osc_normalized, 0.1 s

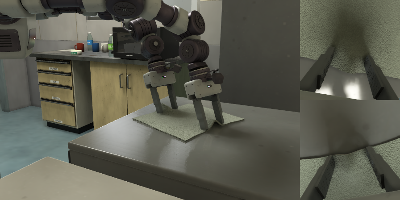R 651 -369 862, 16 -32 -93, -90 -43 0, 65. L 570 -184 862, 16 -33 -93, -90 -43 0, 62. Camera 271 -1112 1153, 24 94 -25, 97 -25 -1

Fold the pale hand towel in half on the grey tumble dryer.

[0.000, -0.006, -0.007, -0.004, 0.000, 0.000, -0.05, 0.003, -0.003, -0.009, 0.002, 0.004, 0.001, 0.00]
